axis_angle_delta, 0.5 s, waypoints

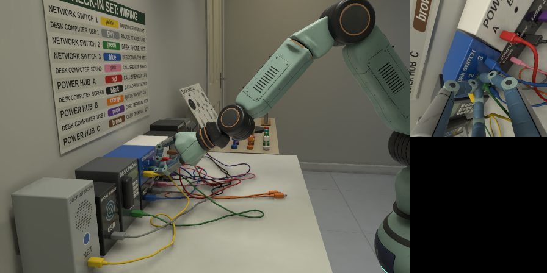R 647 86 109, 87 -6 -49, -49 5 -87, 2, tips 0 0 141, 13 3 145, -11 7 145. Base. Camera 354 903 381, 18 -96 -22, -98 -19 -1

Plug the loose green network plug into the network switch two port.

position: 1.2 -0.2 0.0; rotation: -0.16 -0.67 -0.73 0.6; gripper: 2.6; thumb: 0.0 1.6 -1.1; index: -3.3 -1.5 -2.5; middle: 3.1 -1.9 -2.6
base: 0.0 0.0 0.0
